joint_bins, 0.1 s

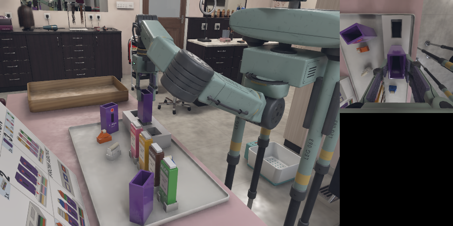R joints -1 113 69 112 61 99 -12, 420 -355 1015, 0 0 -100, -96 27 0, 36. Torso joints 618. Base. Camera 978 371 1343, -63 -67 -40, -74 67 5

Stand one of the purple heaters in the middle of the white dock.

128 128 128 128 128 128 128 63 128 128 128 128
